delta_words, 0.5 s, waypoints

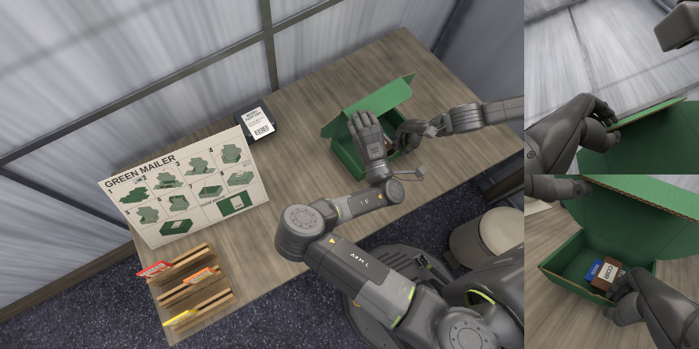R 340 946 464, -20 92 -33, -53 18 83, 13, tips 15 32 125, 21 59 125, 4 60 126, -13 59 121, -29 58 110. L 203 790 491, -12 36 92, 22 92 -33, 14, tips 15 -33 124, 22 -61 125, 4 -63 125, -13 -64 123, -28 -61 109. Base. Camera 1008, -11 92 39, 99 11 0

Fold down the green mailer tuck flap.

R left 1 up 36 away 1 tipaway 0 open 16t500493499i500509500m500508499r500510500l501513499 L down 23 tipnear 1 open 15t500506500i499493500m500490499r501490497l500490500 B500500500
